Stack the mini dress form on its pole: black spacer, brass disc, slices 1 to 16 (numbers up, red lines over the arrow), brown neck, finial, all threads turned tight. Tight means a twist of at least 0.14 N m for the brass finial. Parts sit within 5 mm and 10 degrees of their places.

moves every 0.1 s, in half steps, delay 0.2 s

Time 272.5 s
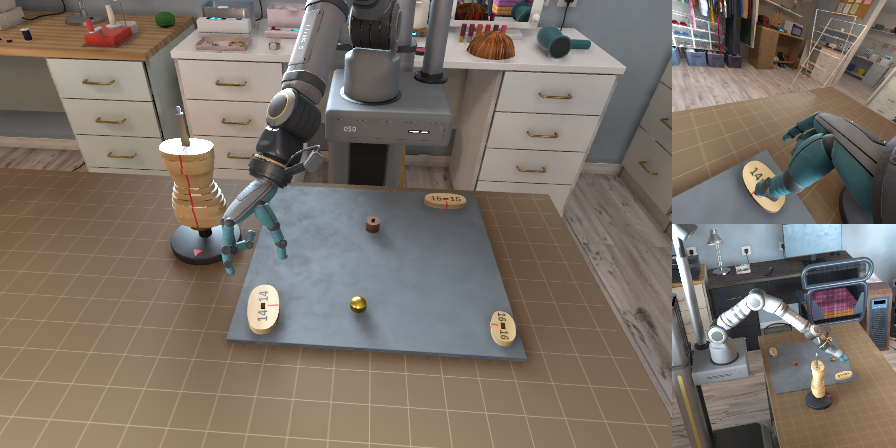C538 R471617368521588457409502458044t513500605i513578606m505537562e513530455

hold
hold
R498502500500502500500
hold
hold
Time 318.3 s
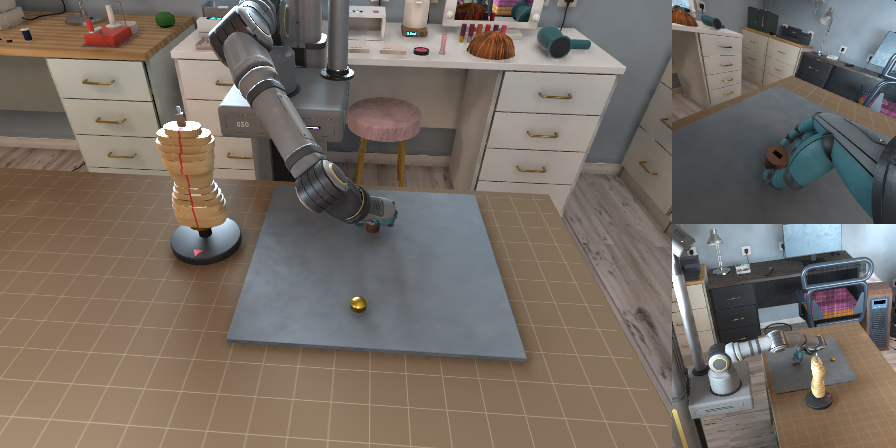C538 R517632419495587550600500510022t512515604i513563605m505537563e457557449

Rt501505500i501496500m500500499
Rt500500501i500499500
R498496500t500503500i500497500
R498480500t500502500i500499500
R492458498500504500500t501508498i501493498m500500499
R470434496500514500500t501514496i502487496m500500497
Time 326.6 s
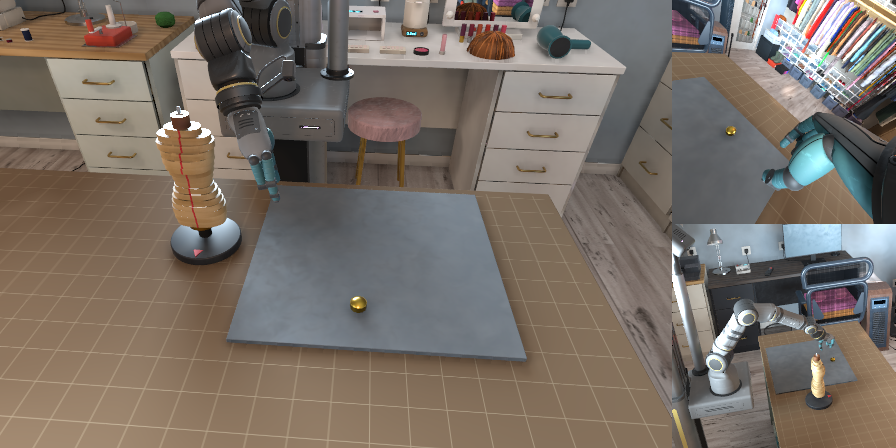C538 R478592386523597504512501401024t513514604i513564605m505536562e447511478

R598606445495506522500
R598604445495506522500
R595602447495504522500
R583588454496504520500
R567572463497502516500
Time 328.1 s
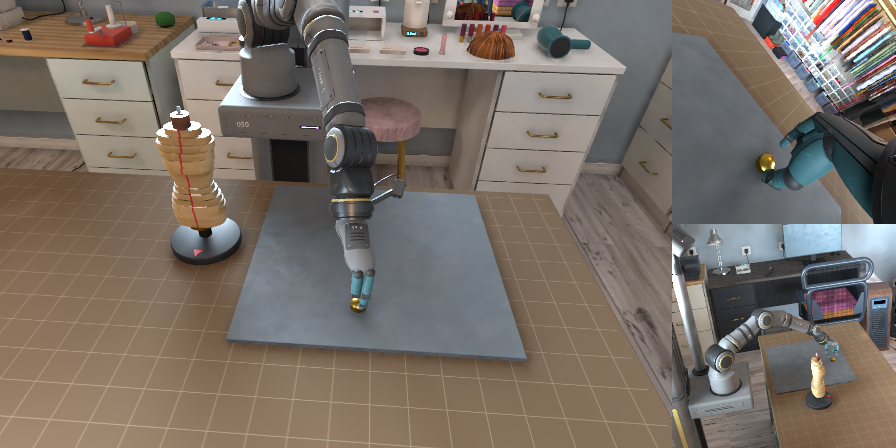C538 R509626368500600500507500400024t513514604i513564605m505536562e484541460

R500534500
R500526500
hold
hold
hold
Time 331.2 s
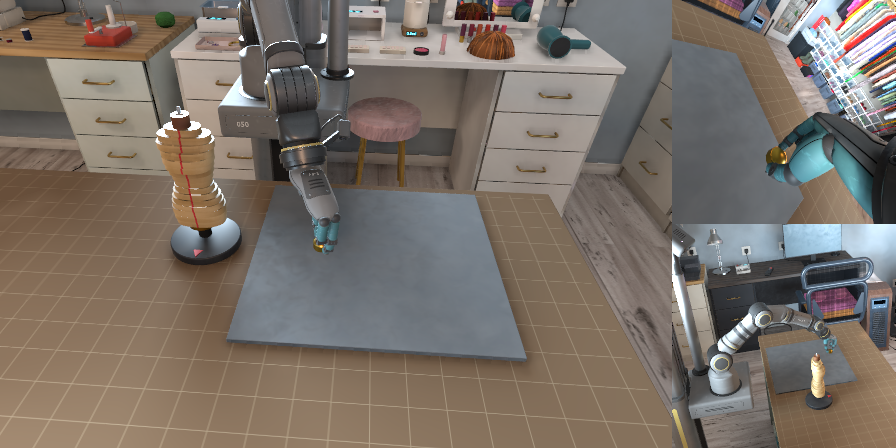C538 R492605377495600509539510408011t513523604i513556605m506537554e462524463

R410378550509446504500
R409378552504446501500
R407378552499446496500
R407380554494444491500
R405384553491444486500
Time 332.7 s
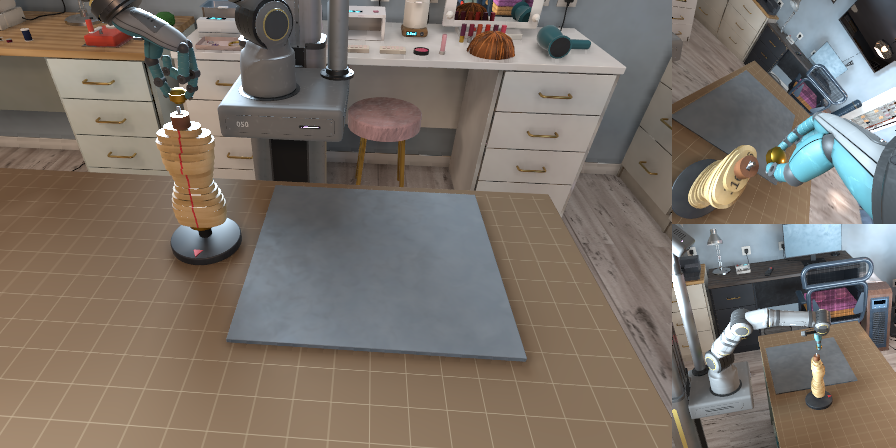C538 R439563407500600500598500481011t513523604i513556605m506537553e429512486

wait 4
R500500498
hold
hold
hold
R500500500
hold
hold
hold
R498504512
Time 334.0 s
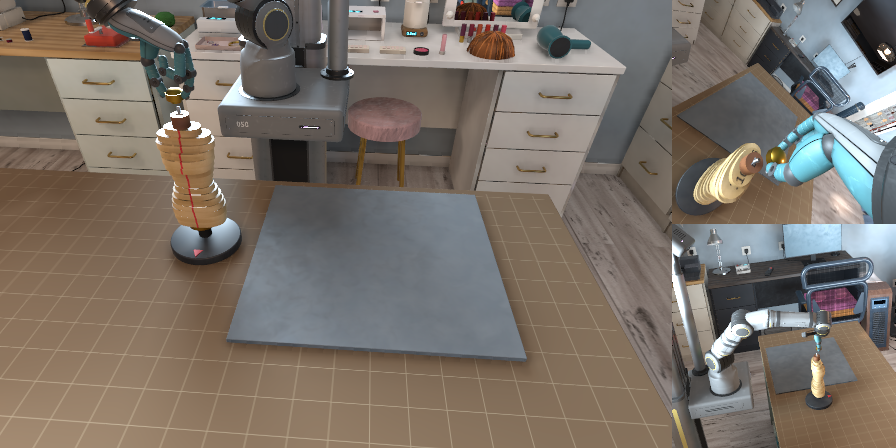C538 R439563407500600500598500482011t513523604i513556605m506537553e429513485

R495510522
R495514522
R497514514
R497514505
R498512500
R498512500
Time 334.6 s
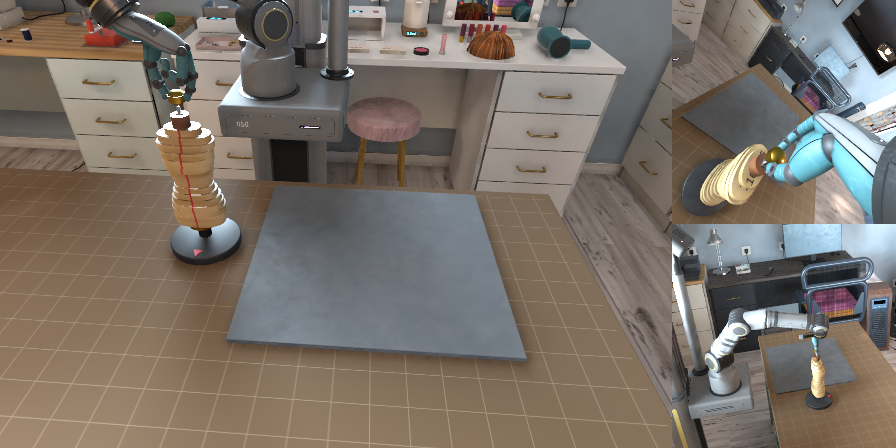C538 R438565410500600500598500482011t513523604i513556605m506537553e429511488

R500512500
hold
hold
hold
hold
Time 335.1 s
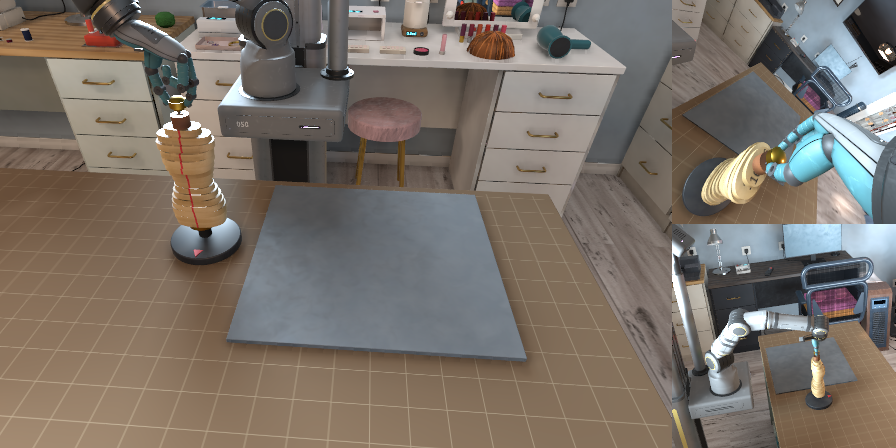C538 R438568410500600500598500482011t513523604i513556605m506537553e429511487

R500502500
R500506500500504500500
R500506500500526500500
R500504498500554500500
R500502498500586500500
R500502498500608500500
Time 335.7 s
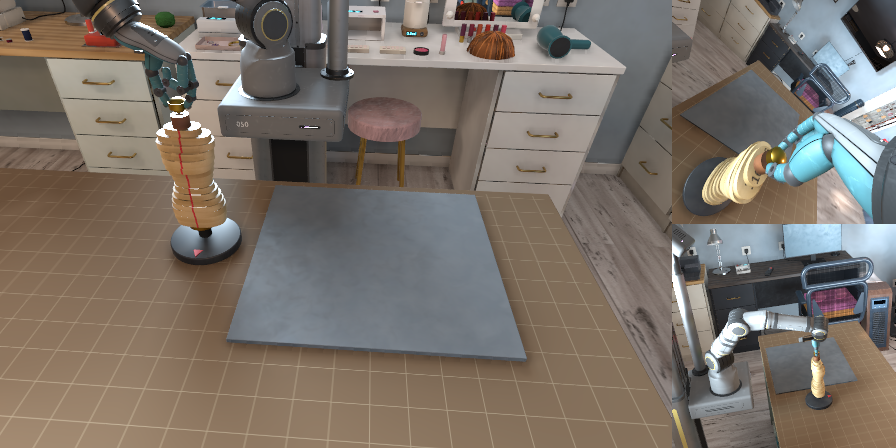C538 R438568410500600500596500472011t513522604i513555605m506537553e430510489

R500502500500622500500
R500502500500628500500
R500502500500628500500
R498502500498624500500
R498502500498614502500
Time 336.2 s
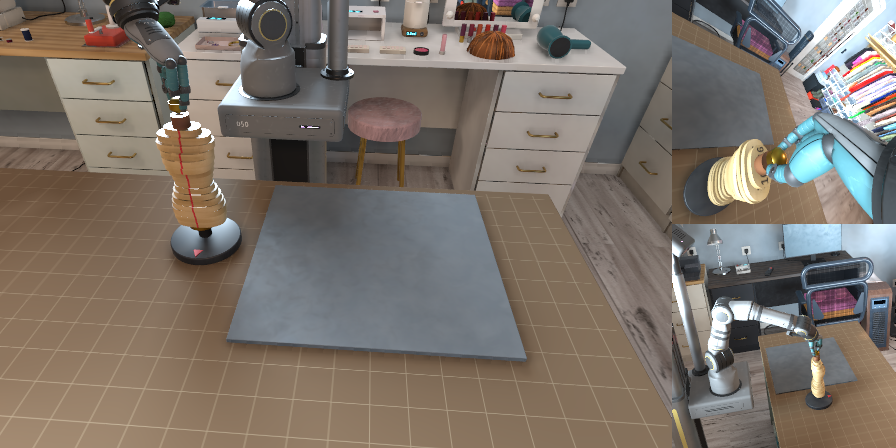C538 R438568410500600501551501414012t511522604i513555605m506537553e446500502

R498502500498600502500
R498502500498588502500
R500502498498578500500
R500502498500572500500
R500502498500568500500
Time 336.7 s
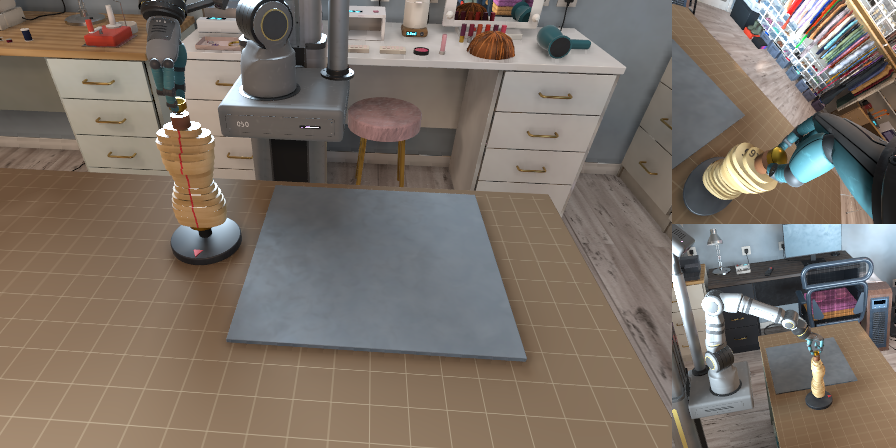C538 R438568410500600500492500400011t512523604i513556605m506537553e457499508

R500502498502566500500e513500495
R500502500502568500500
R500502500502570500500
R500502500502574502500
R498500500500582502500
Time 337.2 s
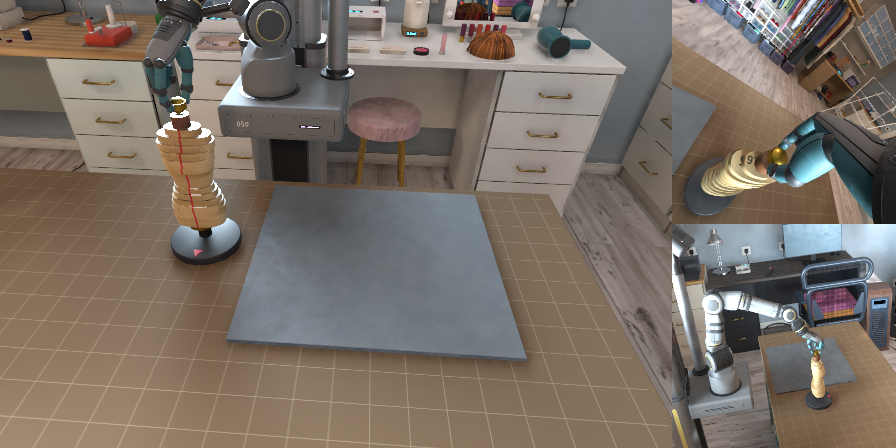C538 R438568410501600500446501416011t511523604i513556605m506537553e460499508

R496500499500592502500
R497500497497606503500
R497500497499618504500
R497500497499626504500
R496502499502630502500
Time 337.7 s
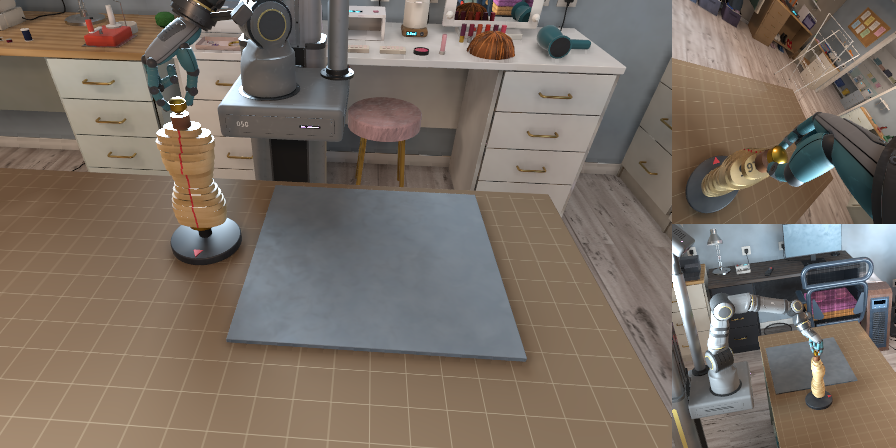C538 R438568410502600500408501461011t512524604i513557605m506537553e445502498

R498502500502632502500
R498502500503626503500e491570390
R500502500503594503500t504513496
R500502502503558503500
hold
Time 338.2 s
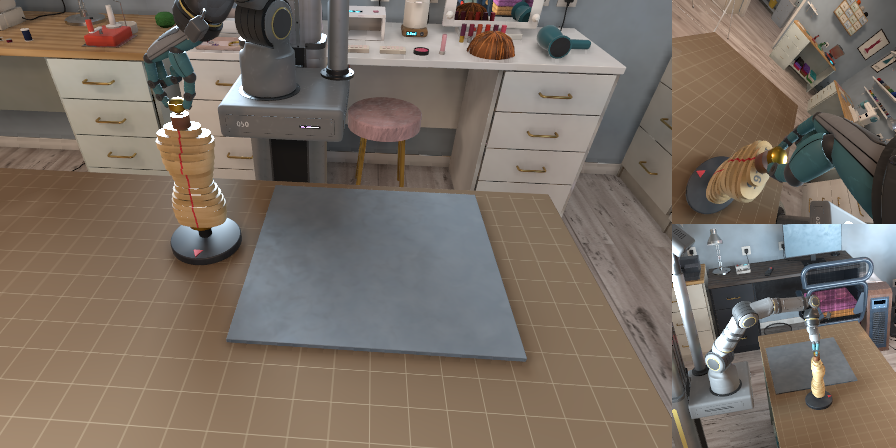C538 R438568410501600499406501534011t512523604i513556605m506537553e441510481

hold
hold
hold
R498500500t501510498i501489497
R498494500t500503499i500496499
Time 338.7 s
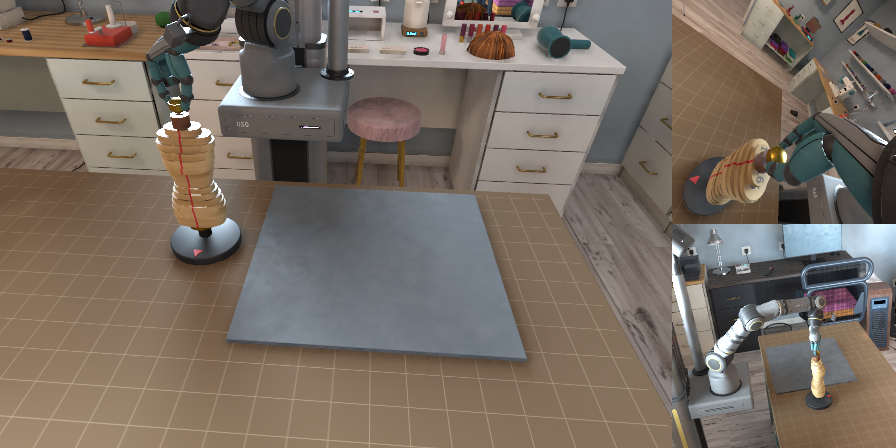C538 R438568410500600500413500550011t514523604i513556605m506537553e441514475

R498478500500496500500t500499500i500501500e515490507
R500462500500486500500t500499500e519482516
R500458500500458498500t500499500i500502500e516466538
R500466500500428498500t500497500i500503500e509456561
R498478500500404498500t499491500i500508500m500499504
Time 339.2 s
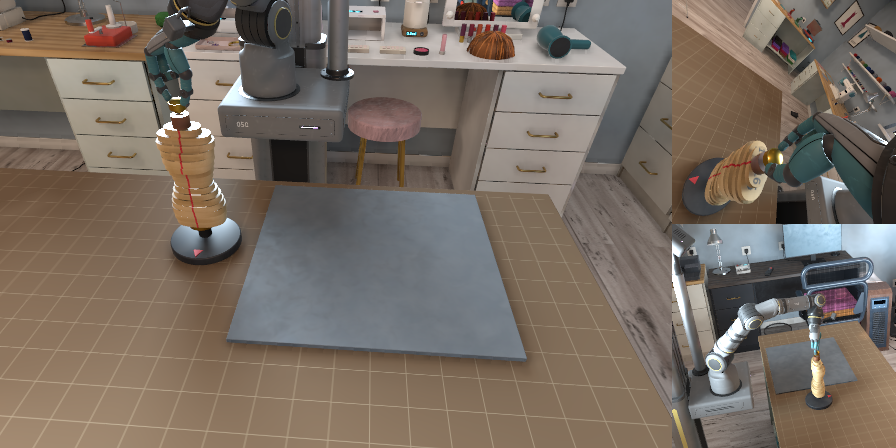C538 R438564410500600500410500545014t514522604i513558605m506537553e443512477

R498484500498390498500m500500505
R500490500498384498500i500505500m500500505
R500494500501382496500m500500505
R500498500500380498500m500500504
R500500500503380497500m500500503
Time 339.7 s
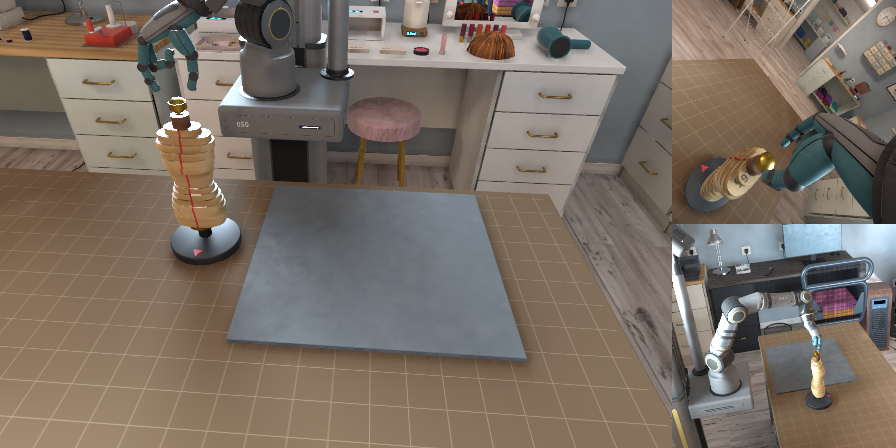C538 R438561410502600500402502478026t513513604i513566605m506537559e446502494

R498500500502380498500
R498498500500382498500
R495496497498382498500
R495494495498382498500
R495494495498382498500
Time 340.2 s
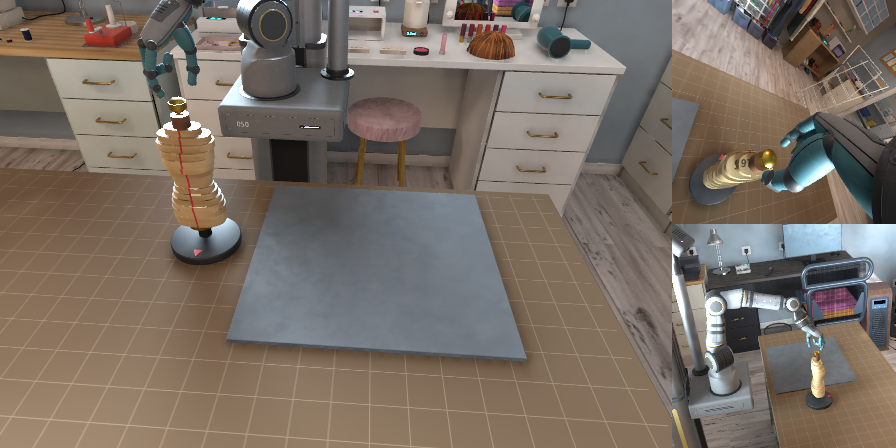C538 R439562411503600505446506416026t513513604i513566605m506537562e459499508

R497496495500380500500
R499498496500380500500
R499498496500380500500
R501498496502378500500
R500500498502378500500e409524448
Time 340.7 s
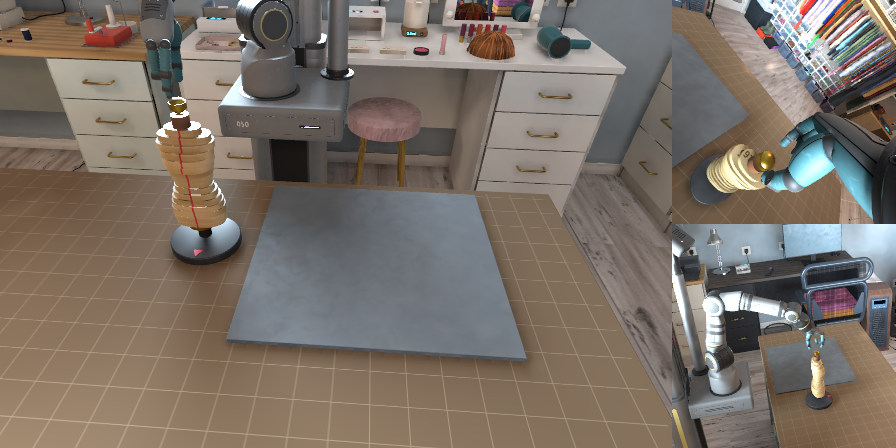C538 R438561410498600507519507402026t513513604i513566605m506537562e453499506

R500500498502378500500
R498500500502380500500
R498498500502382500500
R498500500502382502500
R498500502502382502500
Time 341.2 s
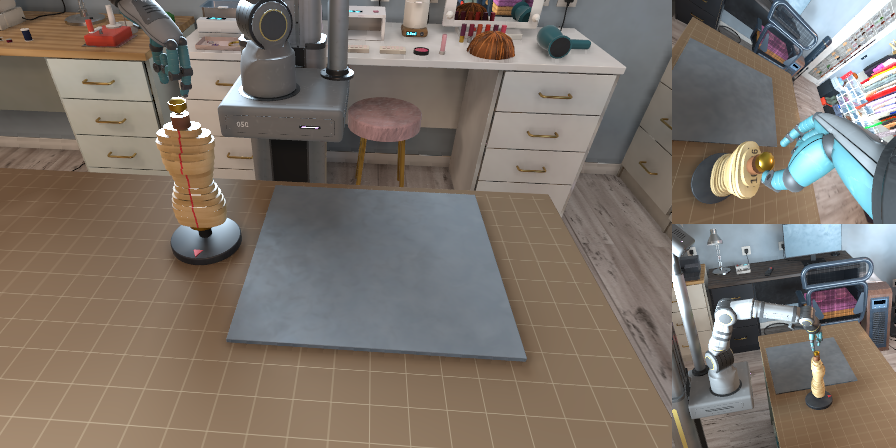C538 R438561410493600505583509445026t513513604i513566605m506537562e437505495

R500502502502384502500
R500502502502398502500
R500502500502418502500
R500500500500446502500
hold
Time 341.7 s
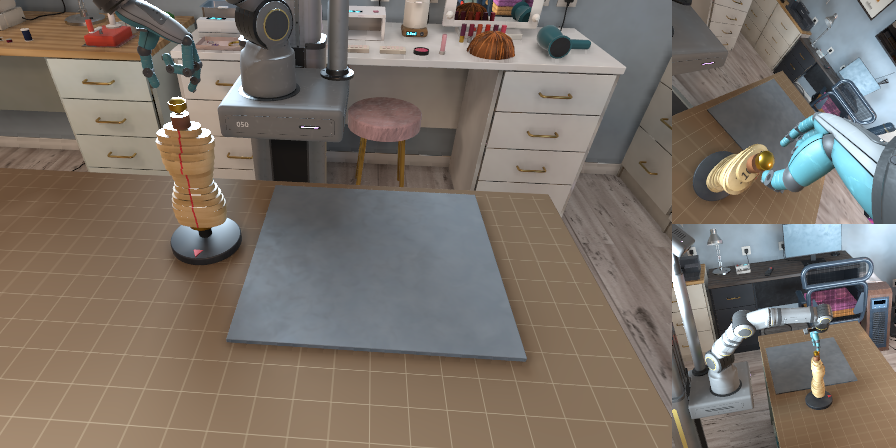C538 R438561410490599498599510513026t513513604i513566605m506537562e429515481

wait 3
R498500500
Ri500501500
Rt500497501i501504501m499500504
Rt500490501i503509501m499501518
Rt500483500i504516500m499519535
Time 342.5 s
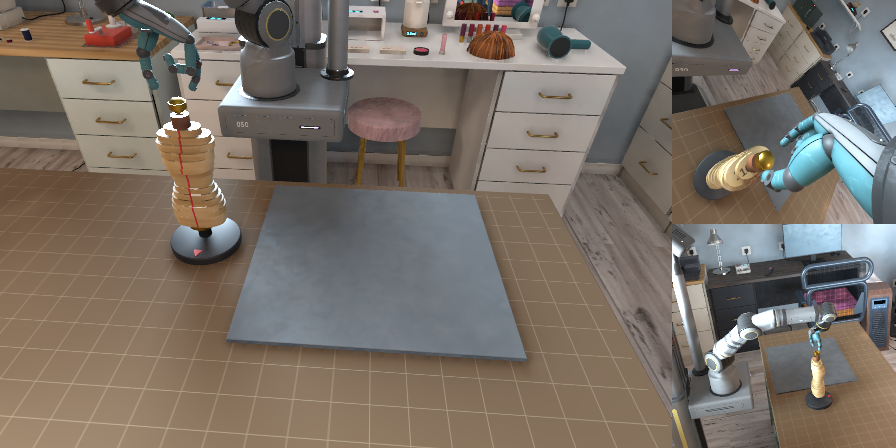C538 R438561410489599497596511525027t513512604i513567605m506537562e428517479

Rt500482499i505516499m500546537
Rt500486498i505510499m501545523
Ri503507499m501531508
Rm501516500
hold
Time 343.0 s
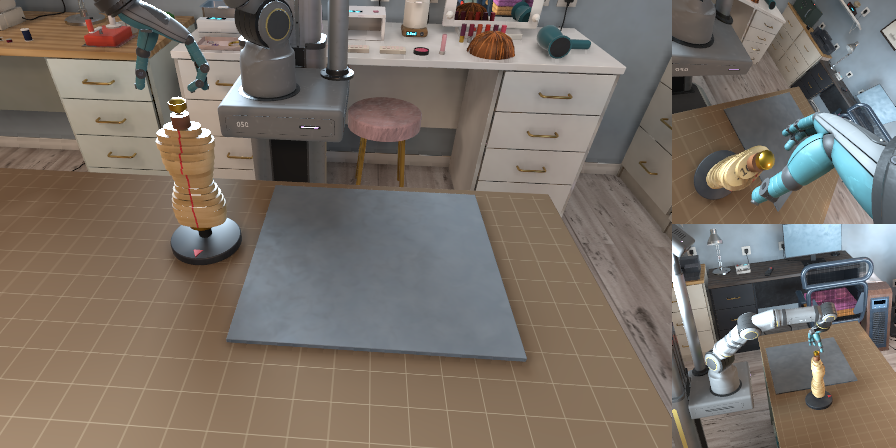C538 R438561410489599497596511525078t513491604i519586605m505579605e428517479

hold
R500514500t500508501i500494501m500497500
R500530500t500514501i500489501m500490500
R500538500t500515501i500487501m500488500
R500536500t500513500i501489500m500488500
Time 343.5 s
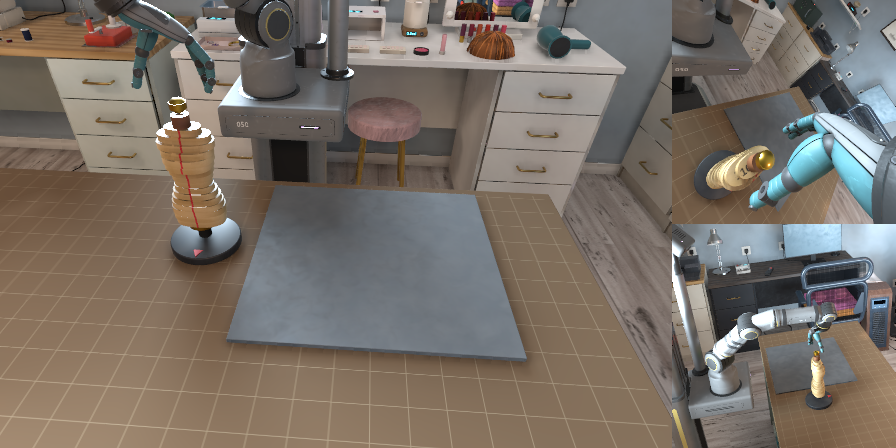C538 R438562410489599497596511525079t513494604i519585605m505587605e428517479

R500526500t500511500i501489500m500488500
R500518502t500507500i500491500m500489500
R500510500t500504500i500496500m500495500
Rt500501500m500500499
Rt500506500i500498500m500498500
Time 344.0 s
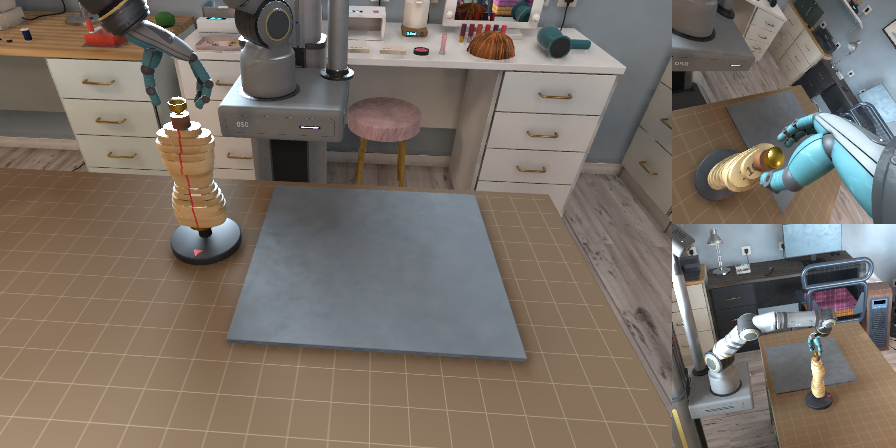C538 R438568410489599497596511525045t513511604i520568606m505569605e428517479

Rt500501500i500499500
Rt500504500i500496500m500497500
Rt500498500i500499500m500499500
Rt500502500i500497500m500497500
R500502500t500507500i500492500m500492500
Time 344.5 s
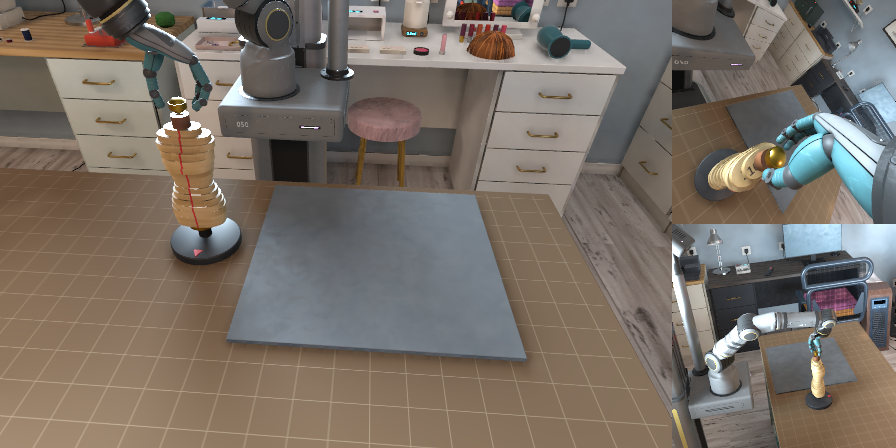C538 R438568410489599497596511525037t513515605i520565606m505566605e427517479

Rt500511500i500487500m500488500
Rt500510500i500493500m500489500
R498502500502504500500t500499500i500494500m500495500
R500502500502528500500t500503499i499496499m500499499
R498502500500558500500t501511497i499493498m500497498
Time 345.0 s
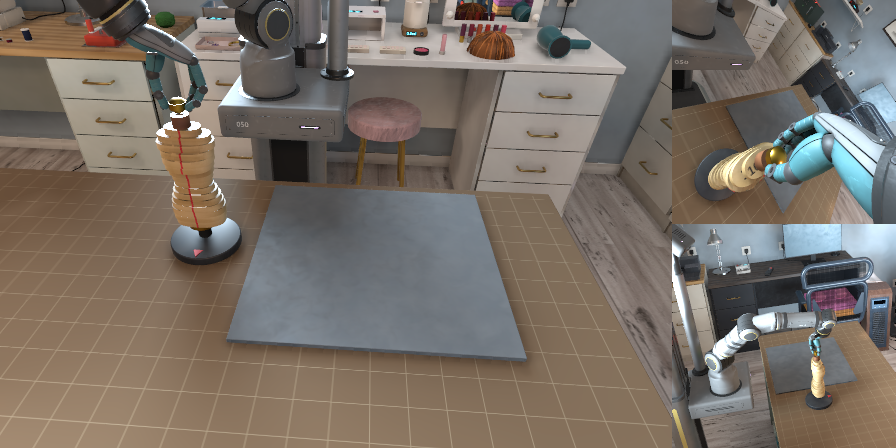C538 R438568410489599497596511525022t512520605i520555606m505555606e427517479

R498500500500590500500t502518495i499492497m500495497
R498500498498614500500t502518495i499491497m500493498
R498500498500628500500t503515496i498493498m499494498
R498500498500634500500t503516496i498492498m499493498
R498500498500636500500t504517495
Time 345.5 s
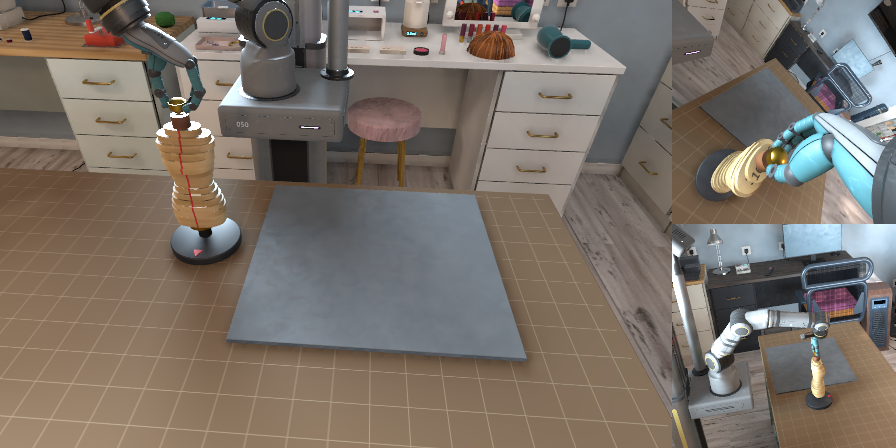C538 R438569410489599503595511472020t511522604i521553605m506555605e431509489

R497500497498636500500
R496500499498634500500
R496500499498628500500
R496500499498618500500
R498500500500608500500
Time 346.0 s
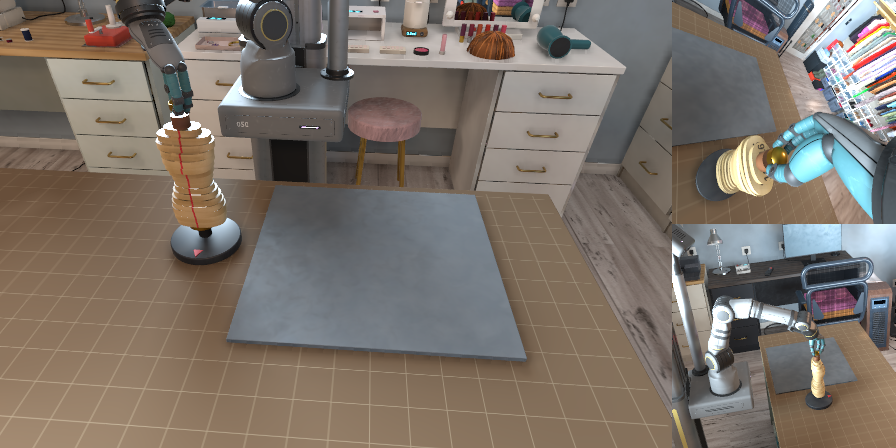C538 R438569410495599510547511412020t512522604i520554606m505555605e444502499

R498500500500596500500
R498500500500588500500i498490496m500493497
R498500500500584502500
R500500500500582502500
R500500502500584502500
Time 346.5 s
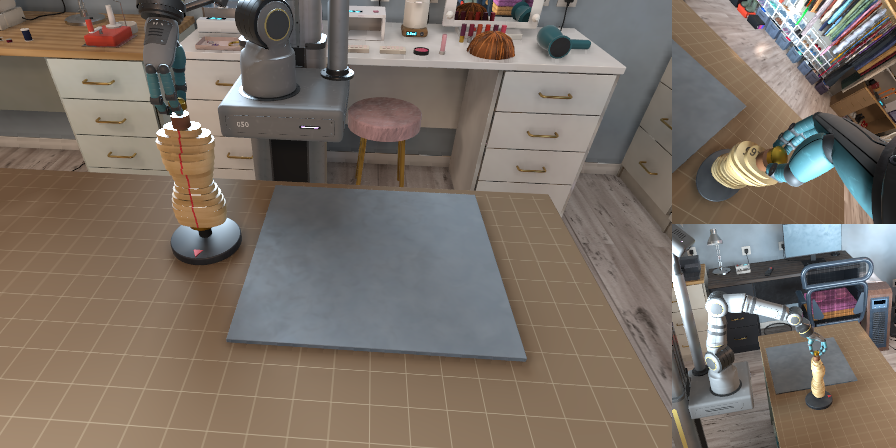C538 R438569410503599511476511403019t512522604i520554605m505555605e454499505

R500500502500586500500
R500500502502592500500
R498500500502600500500
R498500500502612502500
R500498502502622502500e464522429
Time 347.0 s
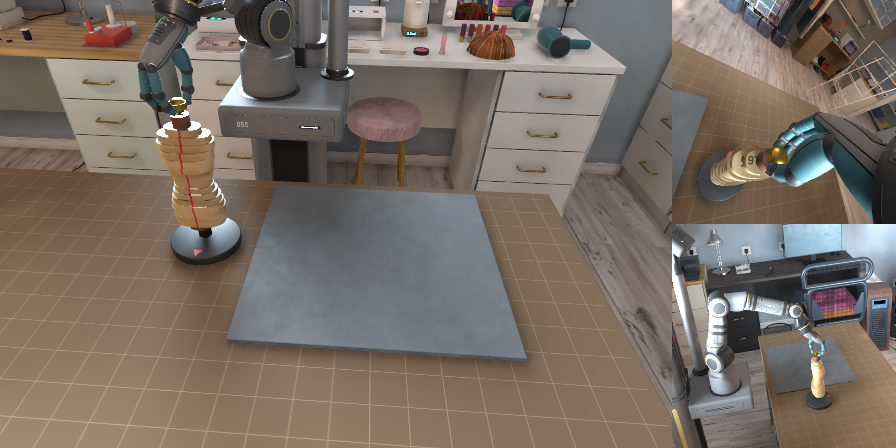C538 R438569410509599508433512427019t512523604i520554605m505555605e454499504

R500498502502630502500
R500500502502634502500
R500500502502638502500
R500500502502632502500
R502500502503598503500
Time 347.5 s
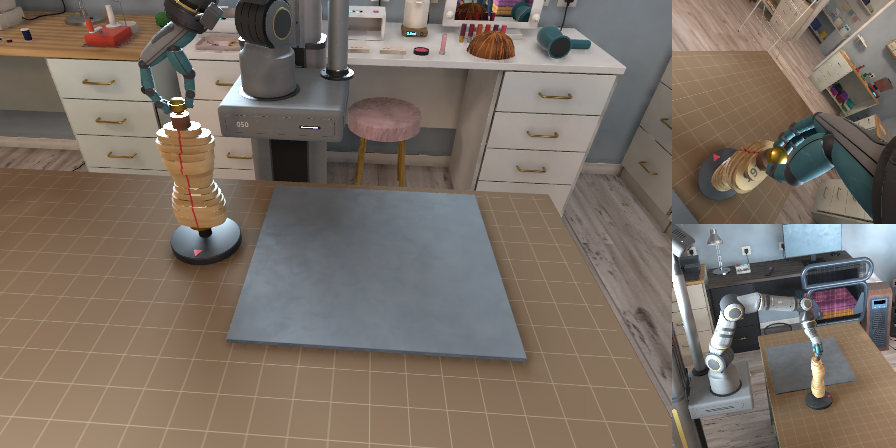C538 R438569410512599498401512507020t513523604i520554605m505555605e448505488

R502500500503558503500
hold
hold
R500498500
hold
